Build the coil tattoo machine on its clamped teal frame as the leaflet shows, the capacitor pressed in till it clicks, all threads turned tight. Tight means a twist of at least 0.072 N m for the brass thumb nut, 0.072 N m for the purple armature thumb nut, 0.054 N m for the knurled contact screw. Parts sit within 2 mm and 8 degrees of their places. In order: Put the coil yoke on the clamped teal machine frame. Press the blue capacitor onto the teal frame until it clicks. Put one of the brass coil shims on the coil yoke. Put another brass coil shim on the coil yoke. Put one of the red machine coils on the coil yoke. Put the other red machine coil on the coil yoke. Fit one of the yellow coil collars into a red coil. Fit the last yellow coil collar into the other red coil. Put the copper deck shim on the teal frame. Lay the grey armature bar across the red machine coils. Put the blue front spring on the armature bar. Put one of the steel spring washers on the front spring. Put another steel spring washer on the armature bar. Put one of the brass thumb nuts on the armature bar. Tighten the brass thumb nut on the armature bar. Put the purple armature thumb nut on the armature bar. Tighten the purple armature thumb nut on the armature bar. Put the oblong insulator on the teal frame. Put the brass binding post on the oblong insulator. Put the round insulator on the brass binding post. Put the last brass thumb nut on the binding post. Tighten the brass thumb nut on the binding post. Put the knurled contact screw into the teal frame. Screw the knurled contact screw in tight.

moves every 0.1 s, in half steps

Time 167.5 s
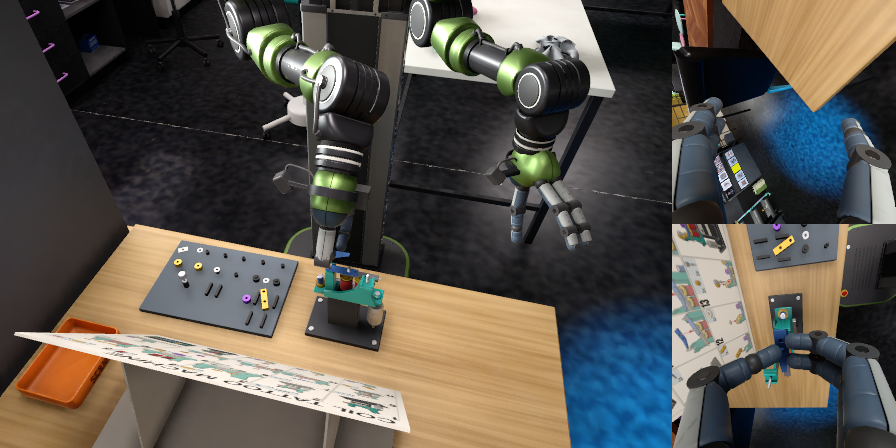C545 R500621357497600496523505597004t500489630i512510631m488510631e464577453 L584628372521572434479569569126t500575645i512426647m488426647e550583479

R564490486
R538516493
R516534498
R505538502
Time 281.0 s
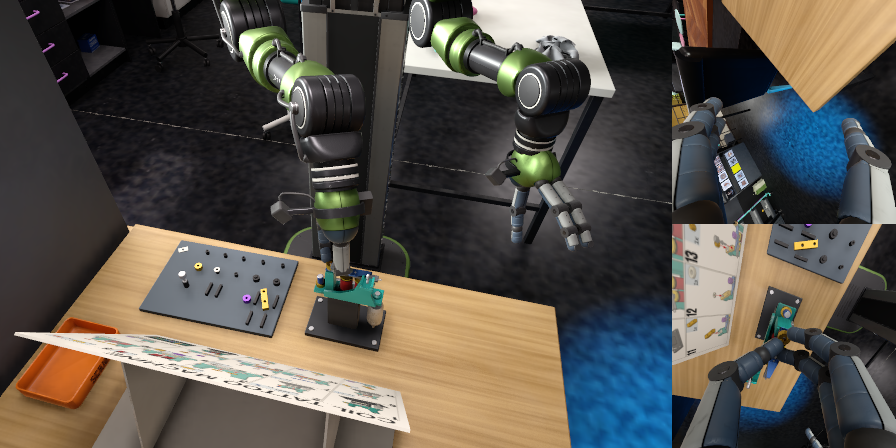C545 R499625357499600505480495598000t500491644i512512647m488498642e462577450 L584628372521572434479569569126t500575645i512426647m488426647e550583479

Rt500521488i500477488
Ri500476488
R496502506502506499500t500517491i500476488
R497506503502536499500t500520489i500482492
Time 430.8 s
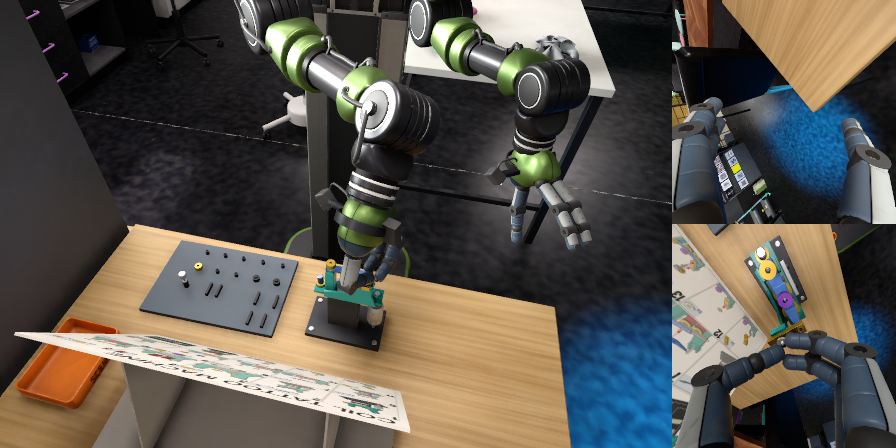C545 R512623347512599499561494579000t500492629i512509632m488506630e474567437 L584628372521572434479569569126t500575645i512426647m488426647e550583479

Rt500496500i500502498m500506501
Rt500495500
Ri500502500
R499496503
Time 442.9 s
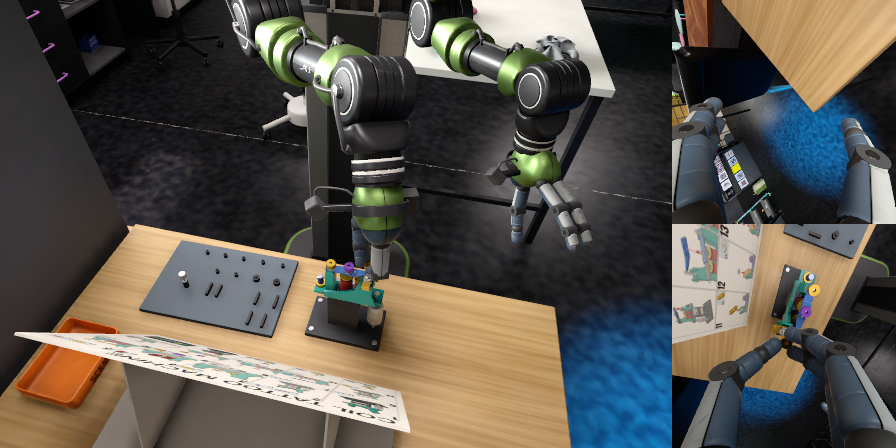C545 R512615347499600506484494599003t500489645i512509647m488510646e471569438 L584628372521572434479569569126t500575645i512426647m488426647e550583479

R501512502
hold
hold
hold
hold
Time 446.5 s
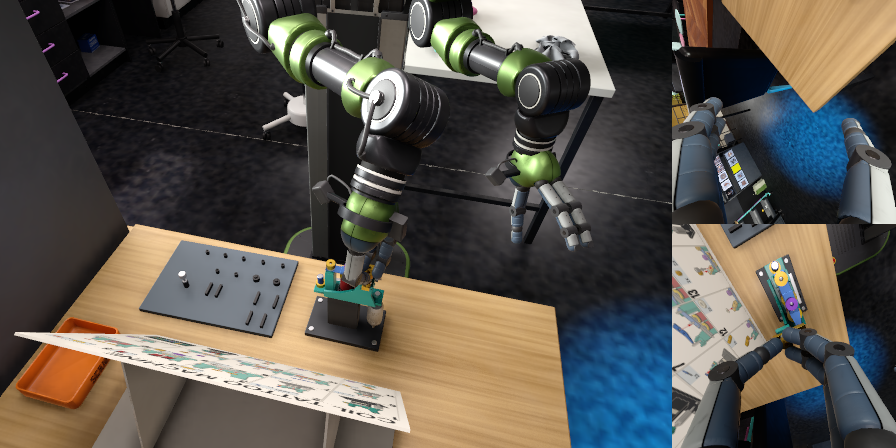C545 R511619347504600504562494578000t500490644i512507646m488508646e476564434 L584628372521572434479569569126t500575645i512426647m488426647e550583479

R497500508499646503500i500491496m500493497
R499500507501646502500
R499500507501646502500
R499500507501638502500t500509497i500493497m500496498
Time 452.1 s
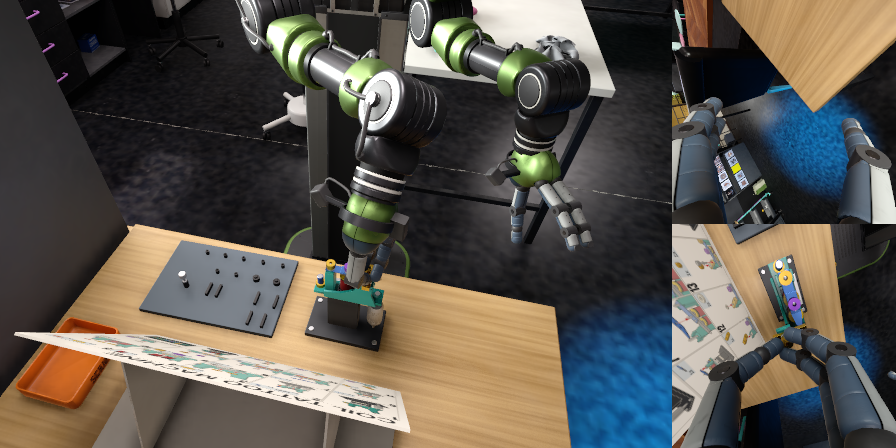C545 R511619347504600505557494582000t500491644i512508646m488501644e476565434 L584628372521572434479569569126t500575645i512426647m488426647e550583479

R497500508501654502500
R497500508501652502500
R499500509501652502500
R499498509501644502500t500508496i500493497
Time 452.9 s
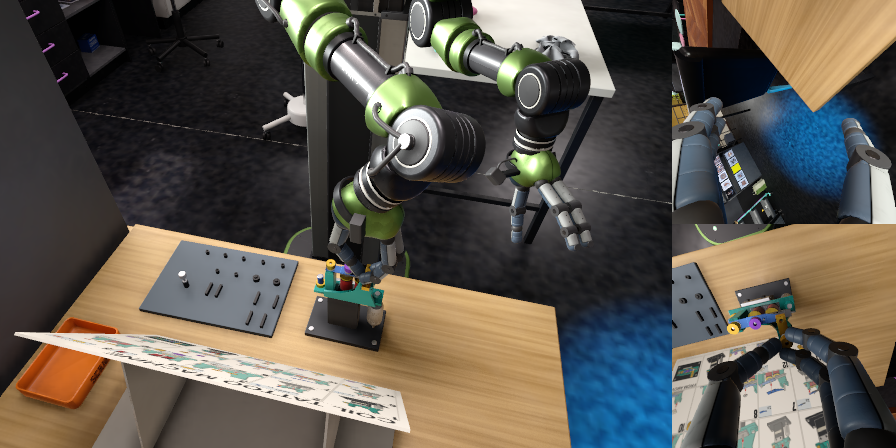C545 R510619348504600497593495465000t500489645i512510646m488501645e484546418 L584628372521572434479569569126t500575645i512426647m488426647e550583479

Rt500496500i500504500m500506501
Rm500506501
Rt500499500i500503500m500506502
Rt500501500i500501500m500506501
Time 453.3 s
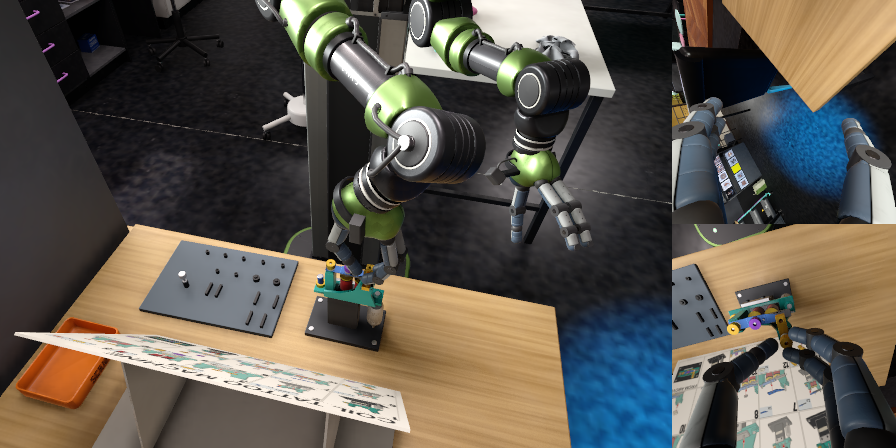C545 R510619348505600498593495464008t500485645i512514646m488505644e484546418 L584628372521572434479569569126t500575645i512426647m488426647e550583479

hold
R500496504
R499494503500474500500m500503501
R498496501500428500500m500501501
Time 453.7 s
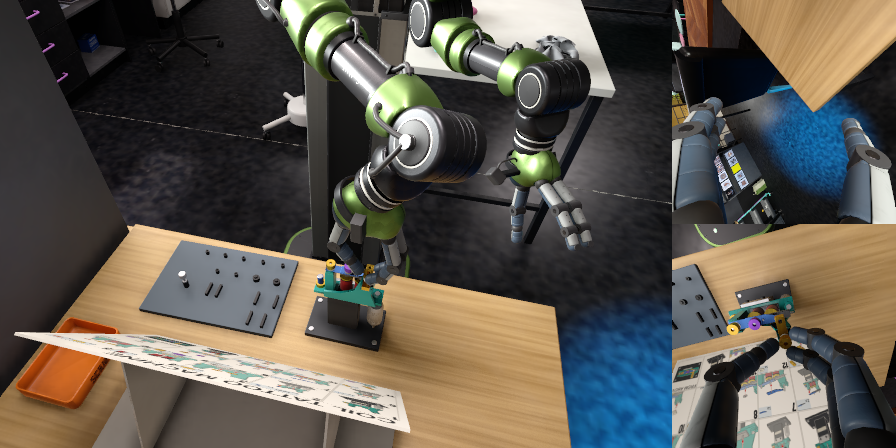C545 R511619348505600498594495467009t500486645i512514646m488509645e484546418 L584628372521572434479569569126t500575645i512426647m488426647e550583479

R498498501500386500500
R496498502500362500500m500498500
R496498502498352501500
R497498499498350501500m500498500
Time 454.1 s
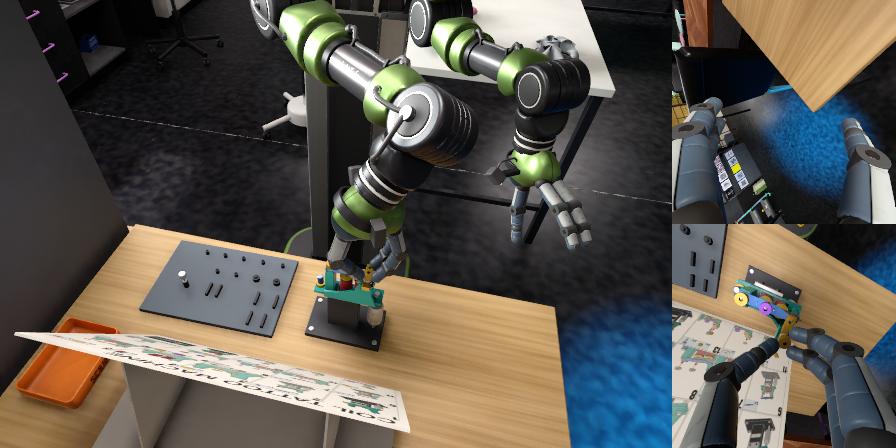C545 R511619348506600502596494526009t500486645i512514646m488509646e480557427 L584628372521572434479569569126t500575645i512426647m488426647e550583479

R497498499498348501500m500498500
R499498498498348501500
R500498500498348501500t500503501i500496500m500503501
R501502502497348499500
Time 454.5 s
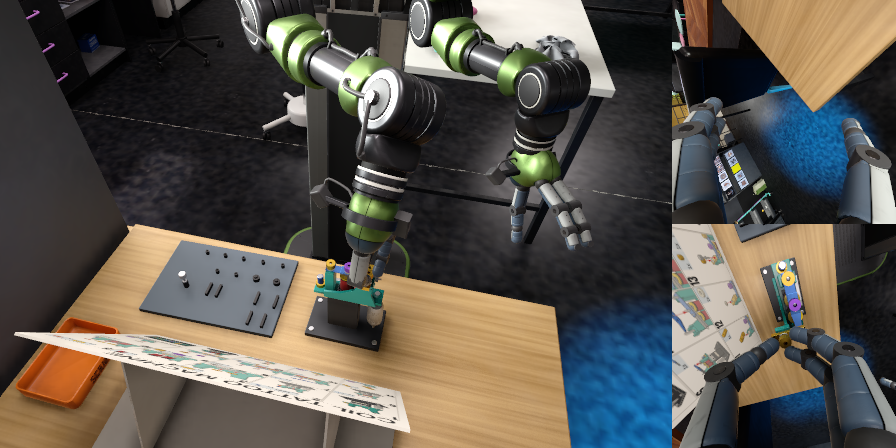C545 R511619347501600506531494595007t500487645i512514646m488507645e474566436 L584628372521572434479569569126t500575645i512426647m488426647e550583479

R498502501497376499500t500504500i500496500
R498502501497424497500t500499500i500495500
hold
Ri500495500
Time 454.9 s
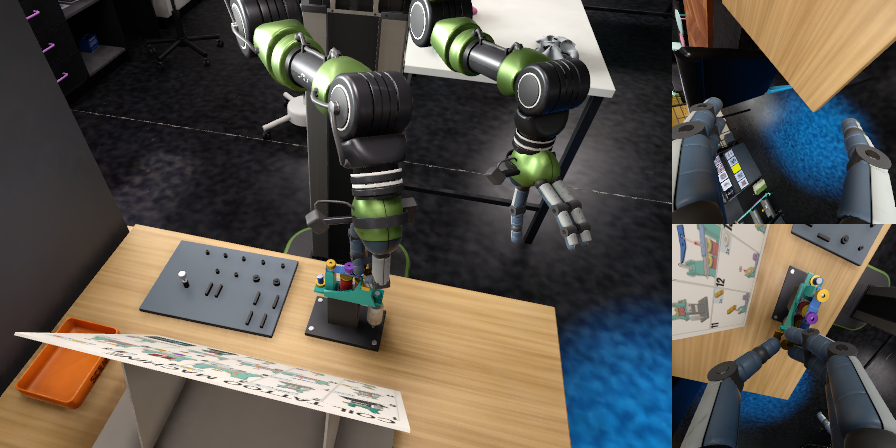C545 R511619347498600505478495597006t500488646i512509647m488511646e470569439 L584628372521572434479569569126t500575645i512426647m488426647e550583479

R499502503501524497500t500501500i500498500
R497502503502572499500t500506498i500497499m500496499
R495500504500614500500t500511496i500494497m500493498
R495498504500640500500t500512494i500493496m500491496
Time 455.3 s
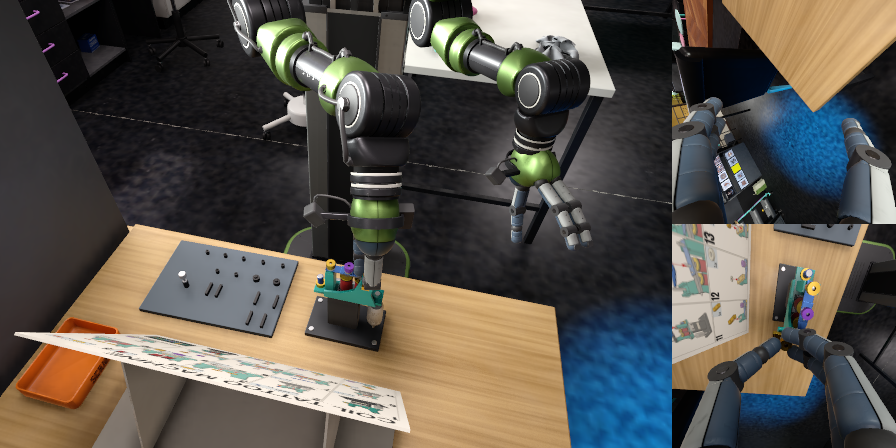C545 R511619347500600506507494600002t500489645i512506646m488510646e472568438 L584628372521572434479569569126t500575645i512426647m488426647e550583479

R497498503498650501500t500513494i500493497m500491496
R498498505498652501500i500496498
R498496505499652503500t500511495m500491496
R499496507499652503500
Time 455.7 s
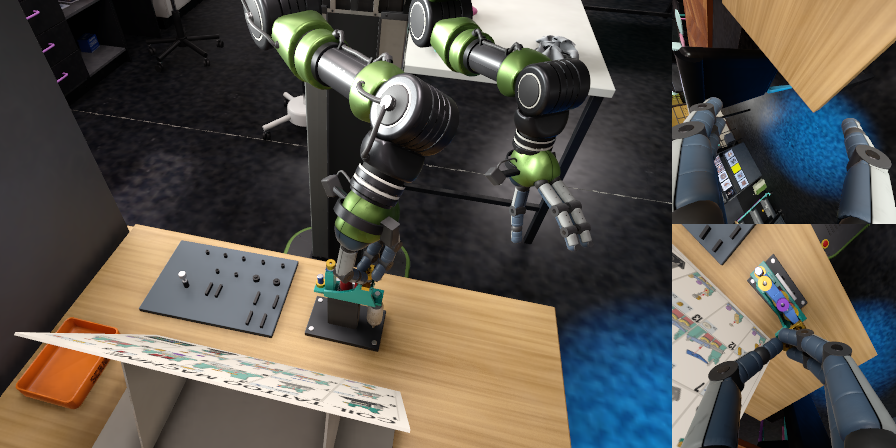C545 R510619347505600503580494559000t500490644i512503644m488509646e478561431 L584628372521572434479569569126t500575645i512426647m488426647e550583479

R499496507501652502500
R500496506501652502500
R500496504501626502500t500505498i500499500m500495498
R499494503501580502500t500501500i500500501m500500501
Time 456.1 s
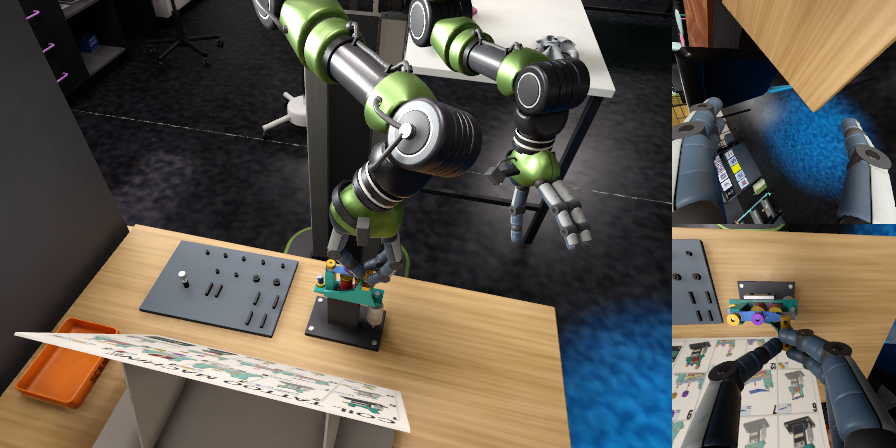C545 R510620348506600499599494487000t500490644i512503644m488509646e483549420 L584628372521572434479570569126t500575645i512426647m488426647e550583479

R499494503t500499500i500502500m500502500
R498492501502510499500t500498500i500503500m500503500
R498492501502476499500t500497499i500504499m500503499
R497494499502428499500i500504500
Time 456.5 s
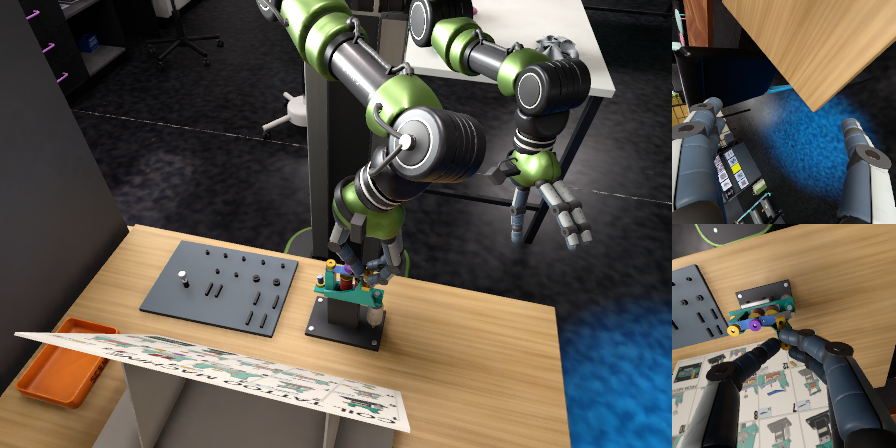C545 R511619348505600498594495466004t500487645i512505644m488512646e484546418 L584628372521572434479569569126t500575645i512426647m488426647e550583479

R497496499500386500500i500504501
R497498499500360500500t500499500i500503501
R497498499500352500500
R498498501498350501500t500501500i500501500
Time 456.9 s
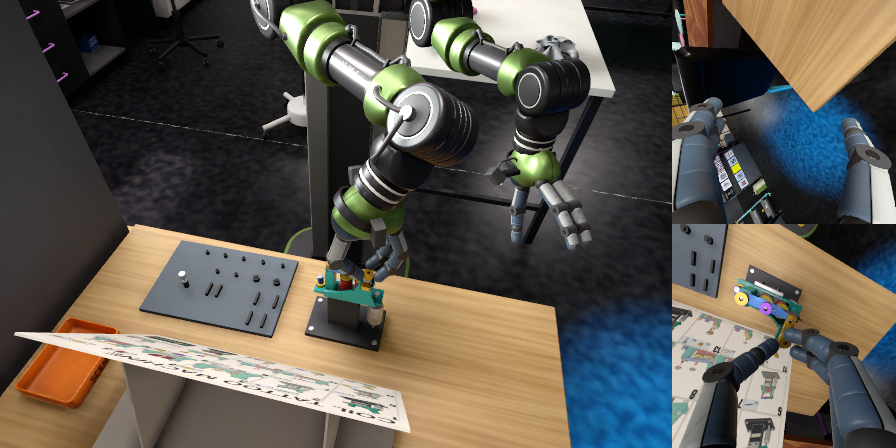C545 R511619347506600503593494537009t500486644i512509645m488513646e481557427 L584628372521572434479569569126t500575645i512426647m488426647e550583479

R498498501498348501500
R498498501498348501500
R500500500498348501500t500502501i500504502m500497501
R501502502497350499500
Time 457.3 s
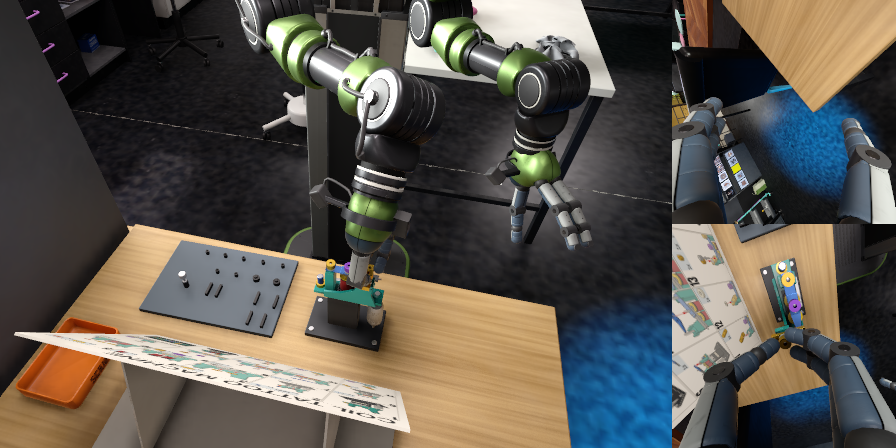C545 R511619347501600506530494595008t500487644i512510645m488513646e474567436 L584628372521572434479569569126t500575645i512426647m488426647e550583479

R500502500497376499500t500497501m500497501
R500502500497424497500m500495500
Rm500495500
R499500503t500503499i500498499m500498499
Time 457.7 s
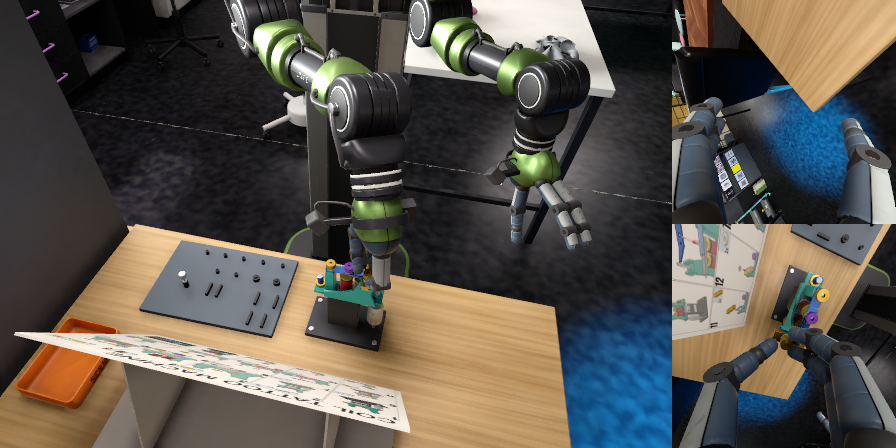C545 R511619347498600505477495597011t500484645i512513647m488510647e470569439 L584628372521572434479569569126t500575645i512426647m488426647e550583479

R497500503500524500500t500509497i500494498m500495497
R495500504500572500500t500513495i500490496m500491495
R494498502500614500500t500511496m500491496
R494498502500640500500t500506498i500497499m500494498
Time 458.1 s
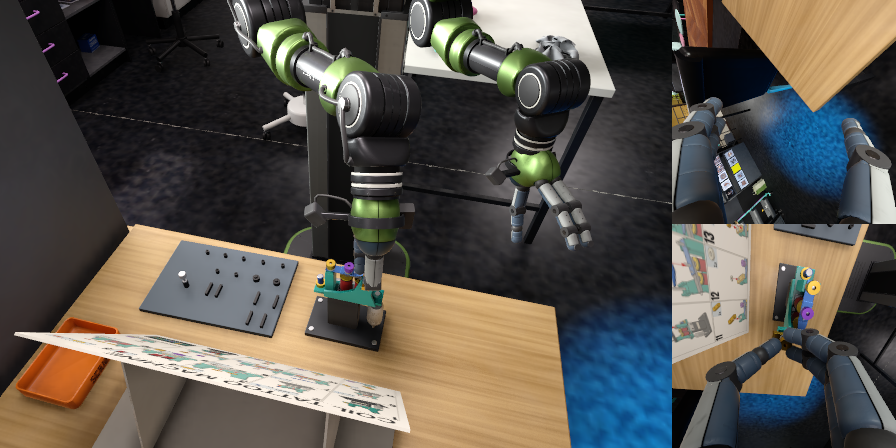C545 R511619347501600506508494600002t500489644i512508645m488508646e472568438 L584628372521572434479569569126t500575645i512426647m488426647e550583479

R495498504498648501500t500507497m500494498
R496498506498652501500t500508497i500496499m500492497
R496498506498652501500t500510496i500495498m500491496
R496498506499652503500
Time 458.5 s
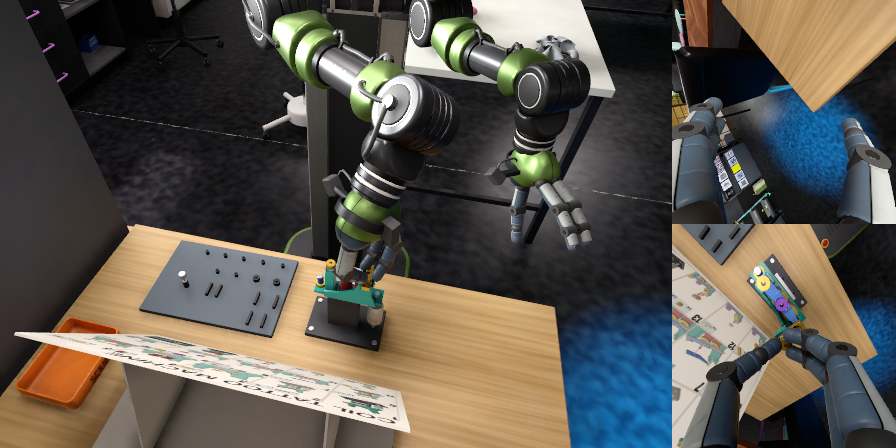C545 R511619347505600504574494567002t500489644i512508645m488508646e478561431 L584628372521572434479569569126t500575645i512426647m488426647e550583479

R498498505501652502500i500495498
R498496505501650502500
R498496505501624502500t500505498i500497499m500496498
R498496505501576502500t500499500i500499500m500502501
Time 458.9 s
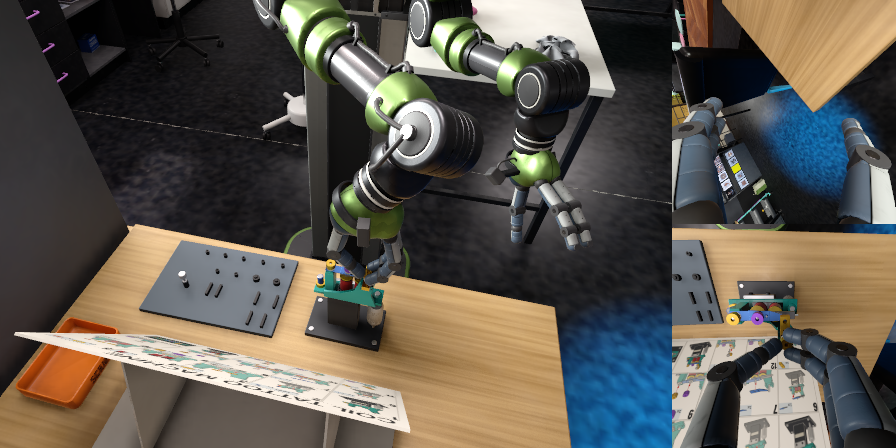C545 R510619348505600498597495478000t500490644i512508645m488506645e483548420 L584628372521572434479569569126t500575645i512426647m488426647e550583479

R498494505t500498500i500501500m500503501
Rt500497500i500503500m500504501
R499492503499476498500m500503500
R498494501499428498500
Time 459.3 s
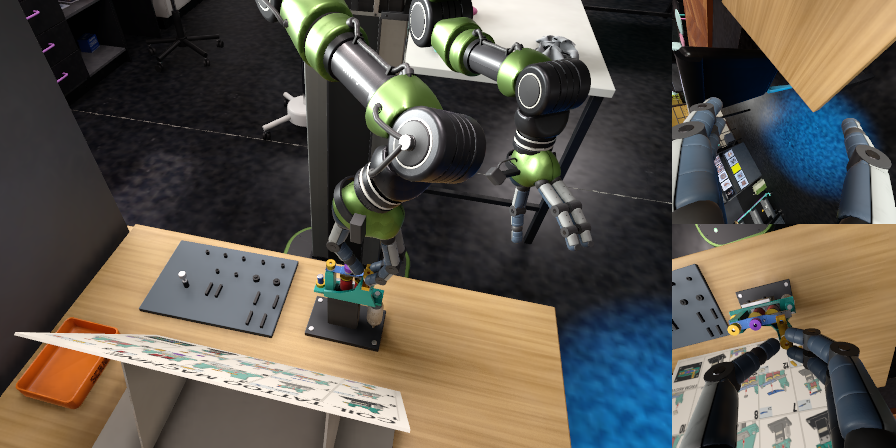C545 R510619348505600498594495466007t500487644i512510645m488511646e483546418 L584628372521572434479569569126t500575645i512426647m488426647e550583479

R500496500500386500500t500501500
R497498499501360502500t500501500i500502500m500503500
R497498499501352502500t500499501i500503501
R497498499498348501500
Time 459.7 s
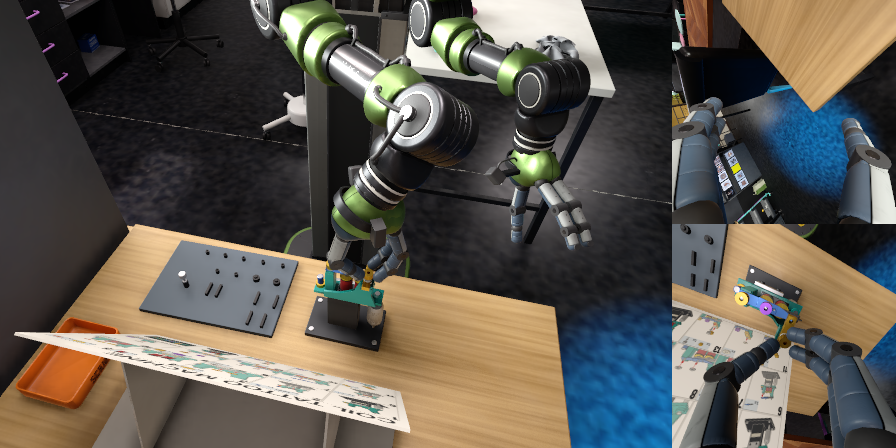C545 R511619347505600503593494537009t500486644i512512646m488513646e481557427 L584628372521572434479569569126t500575645i512426647m488426647e550583479

R498500501498348501500
R498498501498348501500
R500498500498350501500t500503501i500496501m500496501
R501500502497350499500
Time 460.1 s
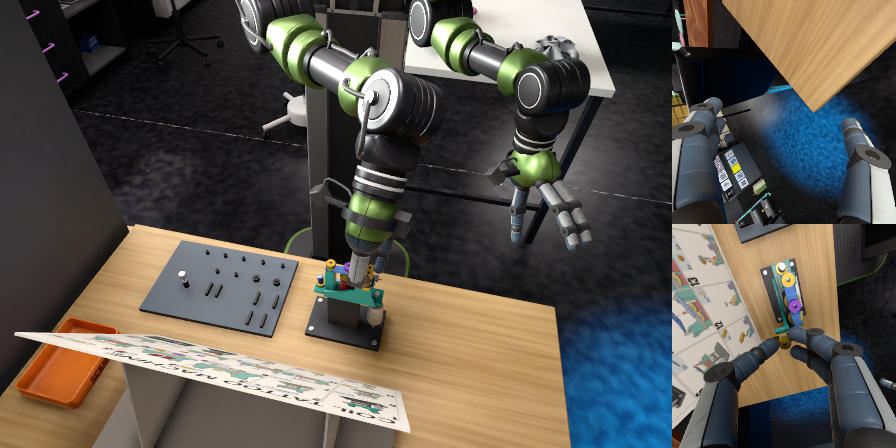C545 R511619347502600506541494591011t500486645i512513646m488514646e474567436 L584628372521572434479569569126t500575645i512426647m488426647e550583479

R502502499497376497500t500504500i500495500m500496500
R500502500497422497500t500499500i500494500m500494500
Ri500494500m500497500
R499500503t500506498i500496498m500496498
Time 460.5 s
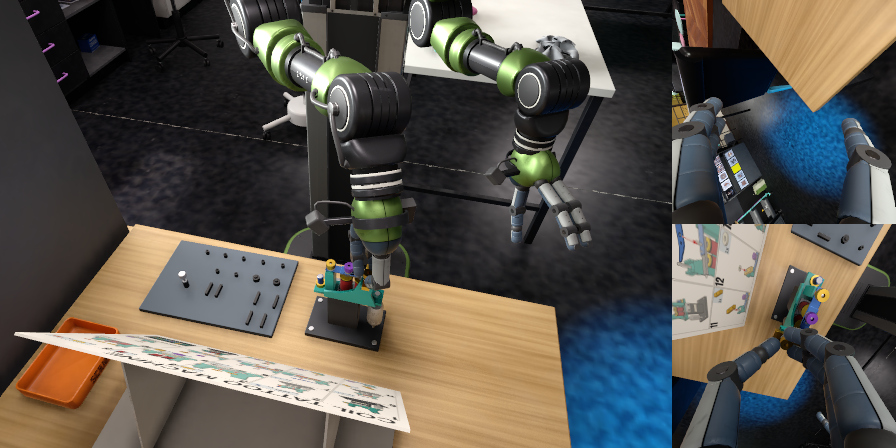C545 R511619347498600505477495597005t500487646i512508647m488510647e470569439 L584628372521572434479569569126t500575645i512426647m488426647e550583479

Rt500512495i500493496m500492496
Rt500515494i500491495m500489495
Rt500510496i500494497m500493497
hold
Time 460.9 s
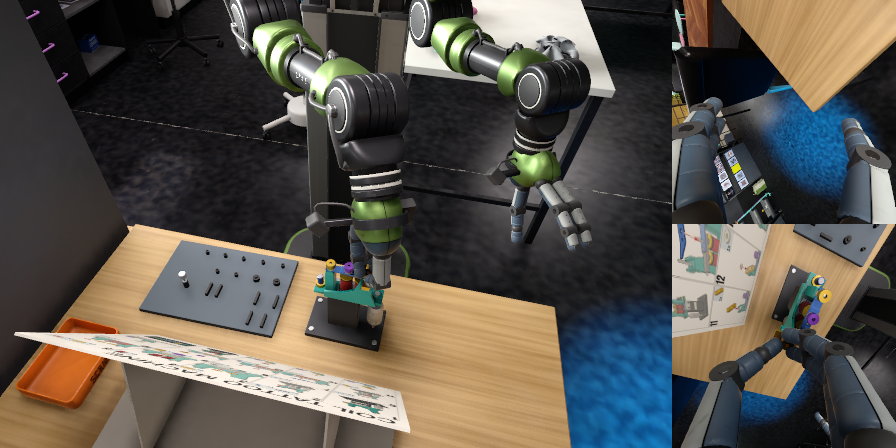C545 R511619347499600505475495597000t500490645i512506646m488509646e470569439 L584628372521572434479569569126t500575645i512426647m488426647e550583479

hold
R498498505500502500500
R497498503500510500500
R497500503500548500500
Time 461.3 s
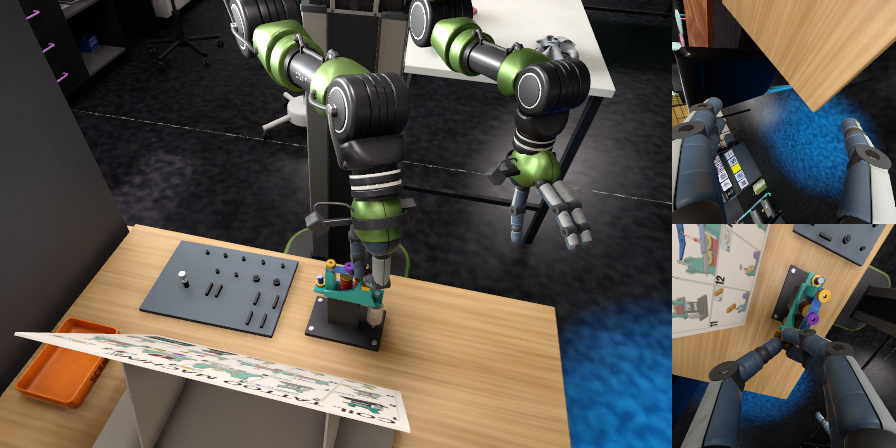C545 R511619347499600505476495597000t500490645i512506646m488509646e470569439 L584628372521572434479569569126t500575645i512426647m488426647e550583479

R495500504500594500500t500510496i500494497m500492497
R496498506500630500500
R496498506500646500500t500512495i500494497m500490496
R496498506498650501500
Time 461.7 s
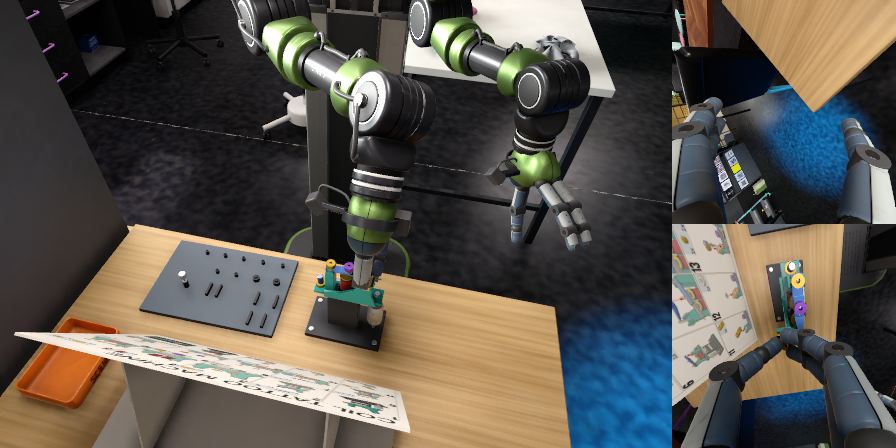C545 R511619347503600506538494592000t500490645i512504645m488508646e474566436 L584628372521572434479569569126t500575645i512426647m488426647e550583479

R496498506499652503500
R498498505499652503500t500513494
R499498507501654502500i500495498
R499498507501652502500
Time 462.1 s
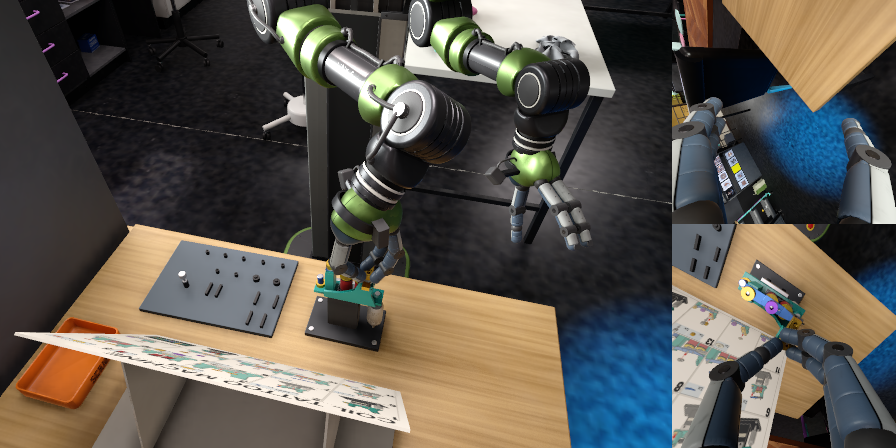C545 R510619347506600502591494540000t500490645i512504645m488508646e481557427 L584628372521572434479569569126t500575645i512426647m488426647e550583479

R500496506501644502500t500509496i500496499m500493497
R500496504501602502500t500503499i500499499m500497499
R499496503501556502500t500499500i500501500m500501500
R499494503t500498500i500502500m500502500
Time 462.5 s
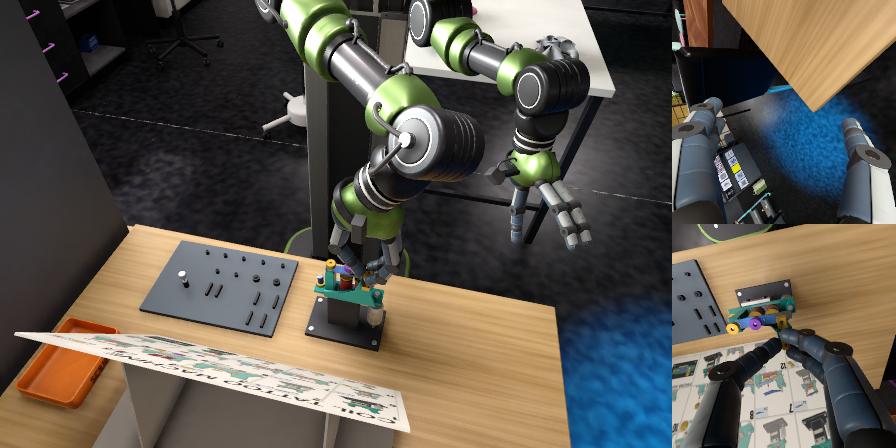C545 R510619348505600497594495466001t500489645i512505645m488509647e484547418 L584628372521572434479569569126t500575645i512426647m488426647e550583479

R498492501502498499500t500497500i500504500m500503500
R498494501502452499500t500497500i500505500m500504500
R497494499502406499500t500497500m500504500
R497498499500370500500i500504500
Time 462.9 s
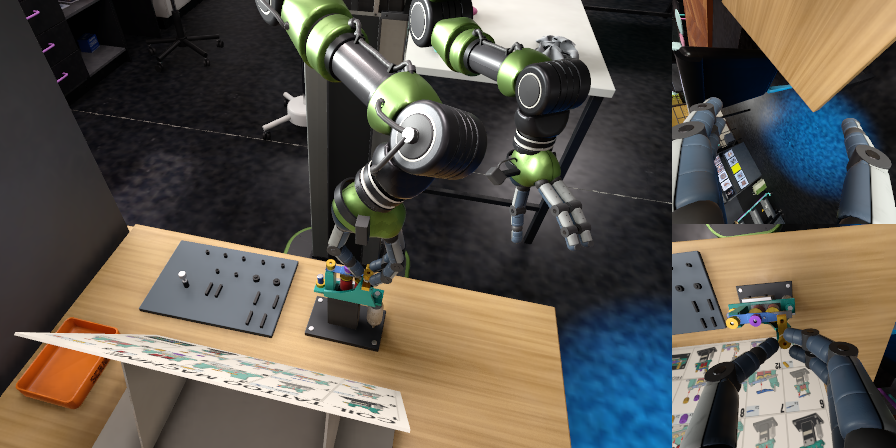C545 R511619348505600499599494486009t500485645i512509645m488513647e483549420 L584628372521572434479569569126t500575645i512426647m488426647e550583479

R497498499500356500500m500501500
R498498501498350501500t500501500
R498498501498348501500i500499500
R498498501498348501500i500499500
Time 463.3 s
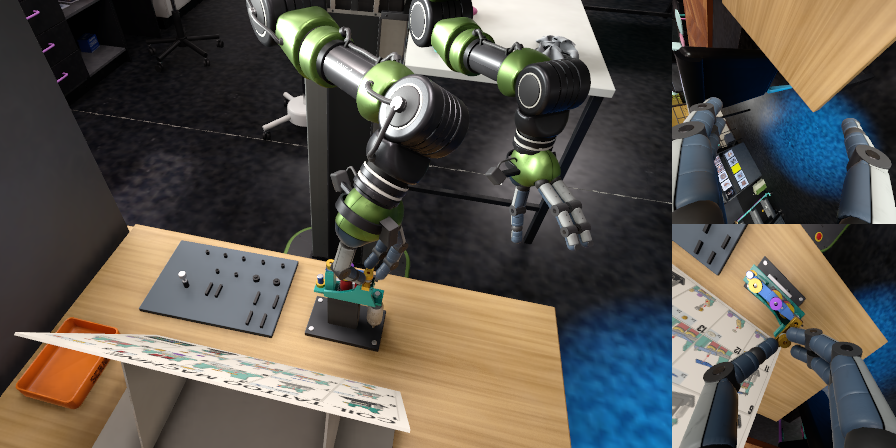C545 R511619347505600504583494556011t500485645i512511645m488514647e478561431 L584628372521572434479569569126t500575645i512426647m488426647e550583479

R498498501498348501500t500503500i500499501m500496500
R501500502497350499500t500504500i500498501m500495500
R501502502497358499500t500504500i500498501m500495500
R500502500497400497500t500499500i500497501m500495500
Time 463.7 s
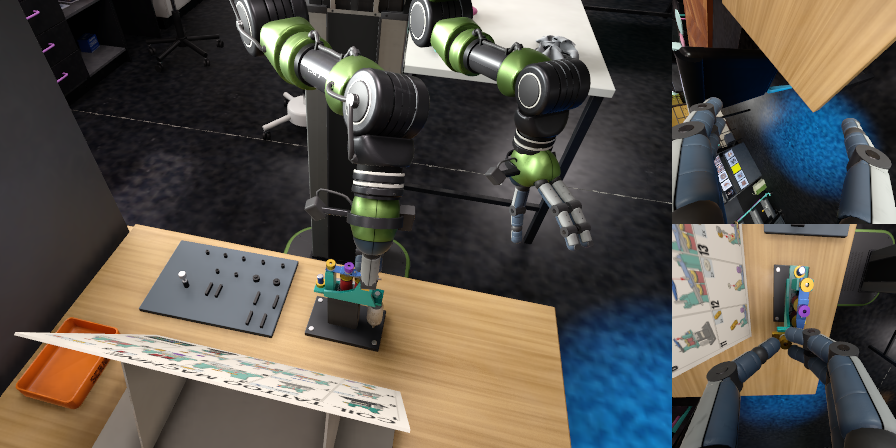C545 R511619347499600506499494600006t500487646i512509646m488511647e472568438 L584628372521572434479569569126t500575645i512426647m488426647e550583479

R501502502497446499500i500496501m500500499
Rt500501500i500501500m500499500
R499502503499504498500t500507498i500497498m500495498
R496502502501548497500t500511496i500493496m500491497
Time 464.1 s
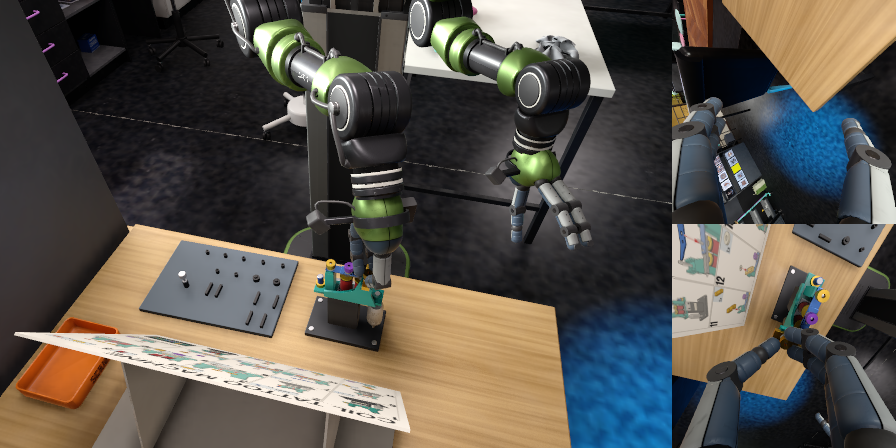C545 R511619347498600504477495597005t500488645i512509647m488510647e470569439 L584628372521572434479569569126t500575645i512426647m488426647e550583479

R494502502501594497500i500493497m500492497
R495500504500630500500
R495500504500646500500
R496498506498650501500t500510496m500492497
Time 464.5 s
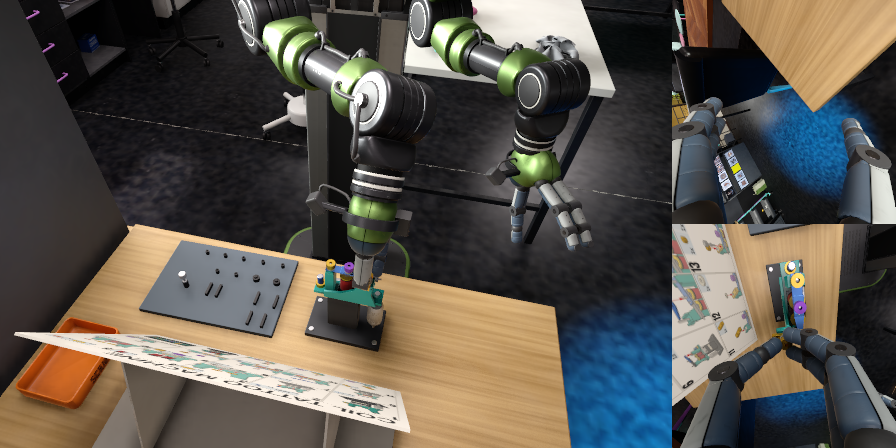C545 R511619347502600506528494596002t500489645i512507646m488509646e474566436 L584628372521572434479569569126t500575645i512426647m488426647e550583479

R496498506498652501500t500511495i500493497m500491496
R496498506499652503500t500512495i500492497
R496498506501652502500
R499498507501652502500
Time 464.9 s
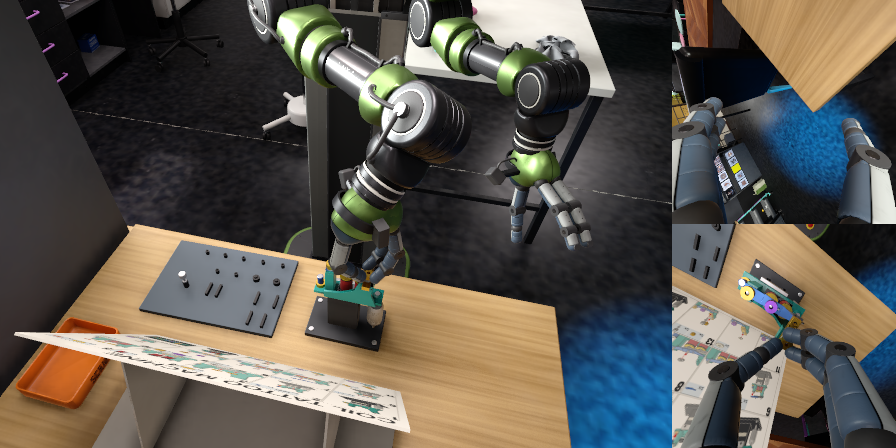C545 R510619347506600501592494540000t500490645i512507646m488508646e481557427 L584628372521572434479569569126t500575645i512426647m488426647e550583479

R499498507503644501500t500508496i500494497m500495498
R499496507503602501500t500503499i500498499m500499500
R500496504503554501500t500499500i500501500m500503501
R500494504t500498500i500502500m500504500
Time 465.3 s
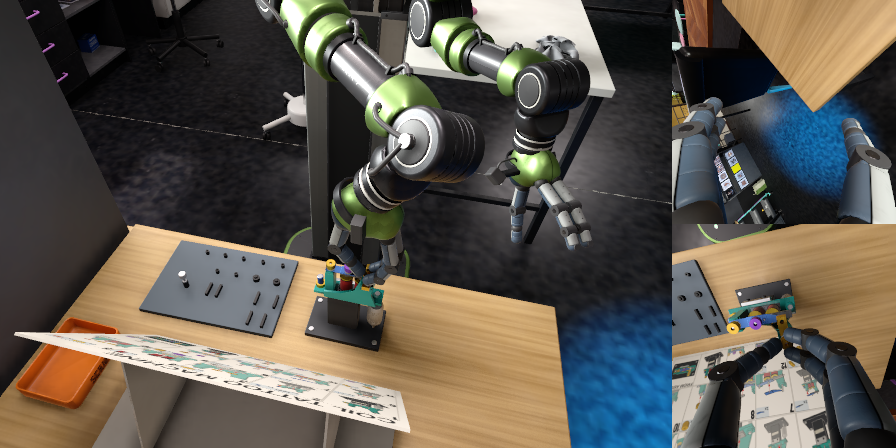C545 R510619348504600498594495466002t500489645i512509646m488507646e484546418 L584628372521572434479569569126t500575645i512426647m488426647e550583479

R499494503500496500500t500496500i500503500m500505500
R499494503499452498500i500503500
R498496501499406498500m500504501
R498498501500370500500i500502500m500502500
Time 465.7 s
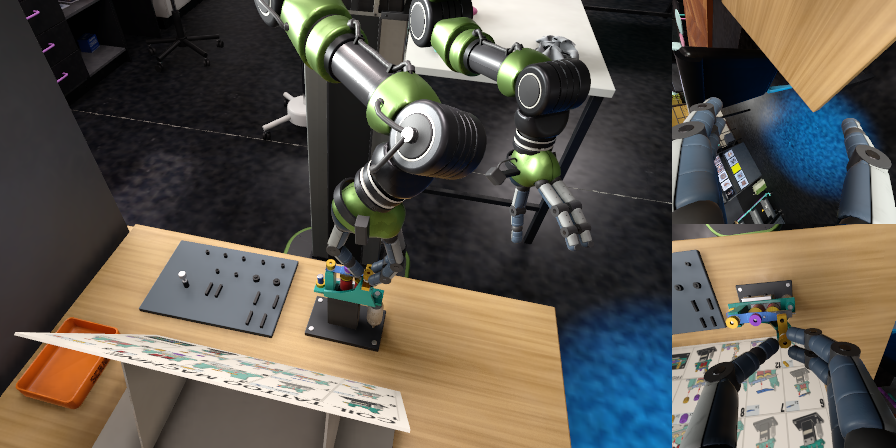C545 R511619348506600499599494485009t500486645i512512646m488511646e483550421 L584628372521572434479569569126t500575645i512426647m488426647e550583479

R498498501501354502500i500502500m500502500
R498498501499350503500t500499500i500503500m500502500
R498498501499348503500
R498498501498348501500m500502501
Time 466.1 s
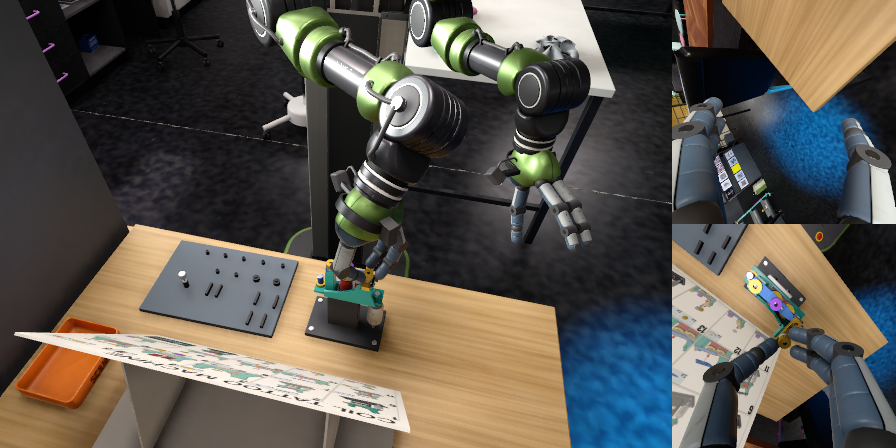C545 R511619347504600504576494565012t500485645i512514646m488514646e478562431 L584628372521572434479569569126t500575645i512426647m488426647e550583479

R500498500498348501500t500503501i500497501m500497501
R500500500497350499500
R502502499497358499500t500504500i500496500m500495500
R500502500497400497500t500500499i500494500m500494500
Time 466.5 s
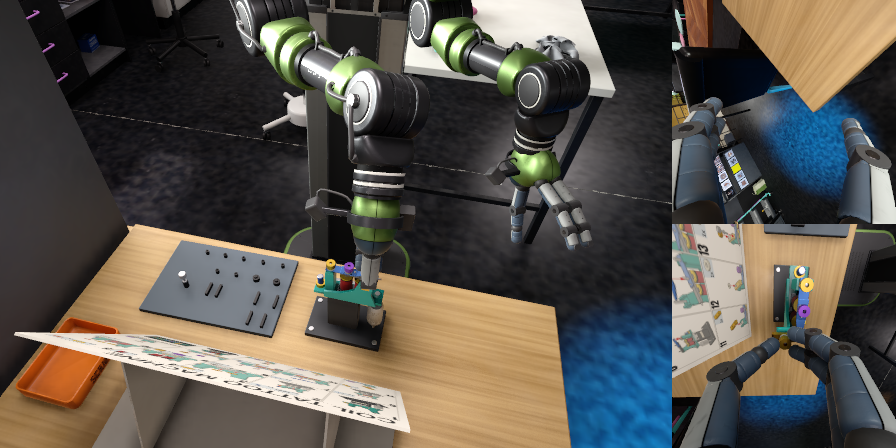C545 R511619347499600506499494600008t500487646i512512647m488511647e472568438 L584628372521572434479569569126t500575645i512426647m488426647e550583479

R500500500497446497500t500499500i500494500m500494500
R499500503499482498500m500494500
R498500501500504500500t500502500i500498499m500497499
R496500502502548499500t500509497i500494497m500493496
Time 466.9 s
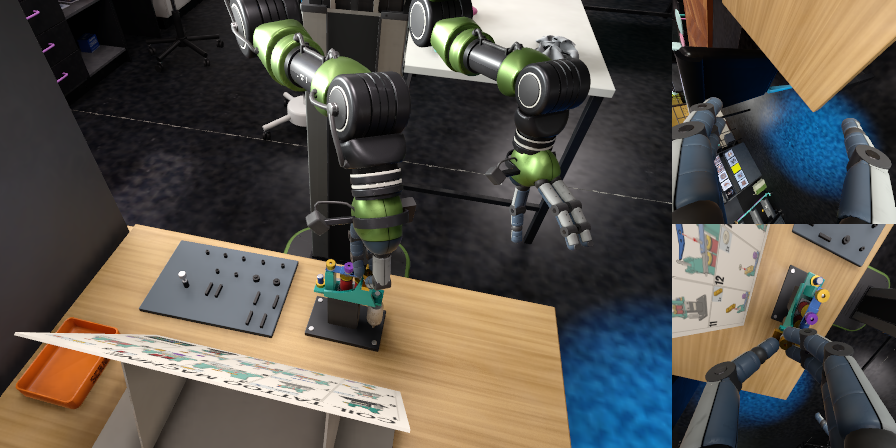C545 R511619347498600505477495597005t500486646i512508647m488508648e470569439 L584628372521572434479569569126t500575645i512426647m488426647e550583479

R496500502502594499500t500513495i500490496m500489495
R494500502499630498500i500491496m500490495
R494498502498646501500t500510496i500494497m500491496
R495498504496650502500t500510496m500490496
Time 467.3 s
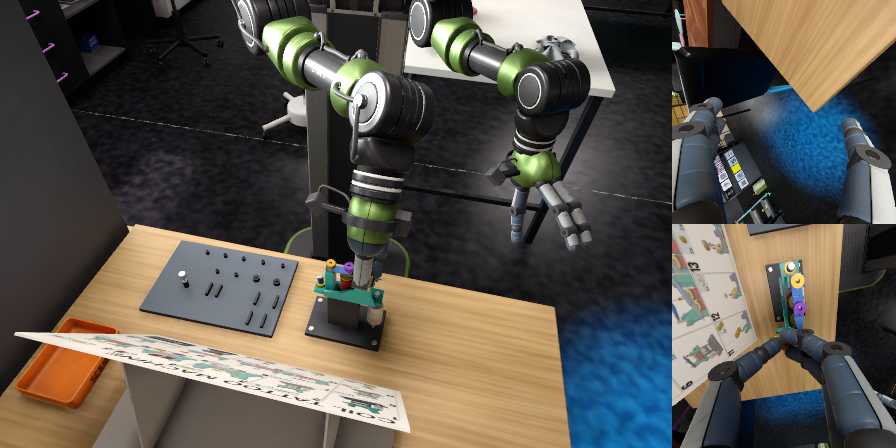C545 R511620347503600506538494592000t500489645i512504645m488507647e474566436 L584628372521572434479569569126t500575645i512426647m488426647e550583479

R496498506499652503500t500511495i500495498m500489495
R496498506499652503500t500512495m500488495
R498498505501652502500
R498498505501652502500i500494497
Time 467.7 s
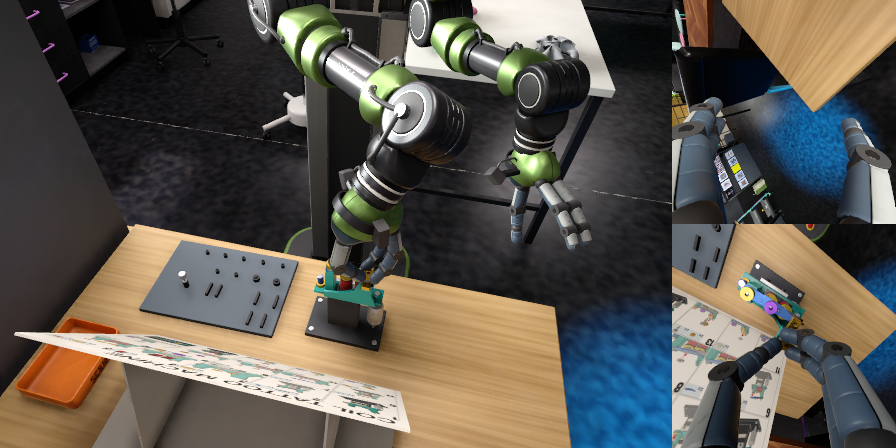C545 R510620348506600501595494529000t500490645i512504646m488507647e481557427 L584628372521572434479569569126t500575645i512426647m488426647e550583479

R499496507501644502500t500509496i500496498m500491496
R498496505501602502500t500503499i500498499m500497499
Rt500499500i500501500m500501500
Rt500498500i500502500m500502500
